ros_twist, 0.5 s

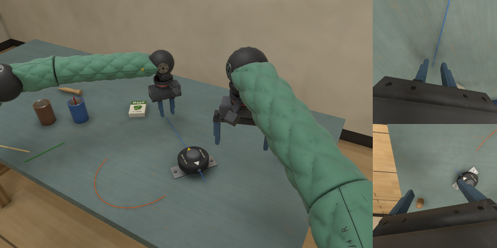R 544 -567 215, 0 0 -100, 0 100 0, 110. L 853 -263 49, 0 0 -100, -56 83 0, 30. Camera -54 -599 742, 76 22 -62, 24 -97 -5

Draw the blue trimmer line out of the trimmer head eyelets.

right_twist: {linear: {x: -0.001, y: 0.000, z: 0.001}, angular: {x: 0.00, y: 0.00, z: 0.00}}
right_gripper: {position: 0.110}
left_twist: {linear: {x: -0.001, y: -0.002, z: -0.002}, angular: {x: 0.01, y: 0.01, z: 0.02}}
left_gripper: {position: 0.030}
